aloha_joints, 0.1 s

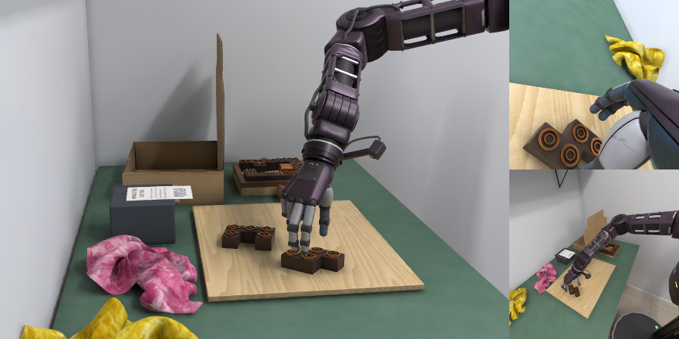R joints 79 16 -110 83 59 -33 35, 522 80 840, 0 0 -100, 63 78 0, 67, tips 12 -1 104, 19 79 106, 5 79 105, -8 33 56, -18 33 50. Torso joints 682. Base. Camera 749 1040 1224, -14 -95 -27, -99 14 1
[1.382, 0.273, -1.915, 1.456, 1.037, -0.580, 0.612, 0.83, 0.012, -0.001, 0.104, 0.019, 0.079, 0.106, 0.005, 0.079, 0.105, -0.008, 0.033, 0.056, -0.018, 0.033, 0.050, 0.682, 0.000, 0.000, 0.000]

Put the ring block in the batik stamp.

[1.379, 0.278, -1.913, 1.460, 1.028, -0.580, 0.618, 0.83, 0.012, -0.001, 0.104, 0.019, 0.079, 0.106, 0.005, 0.079, 0.105, -0.008, 0.034, 0.055, -0.017, 0.033, 0.050, 0.682, 0.000, 0.000, 0.000]
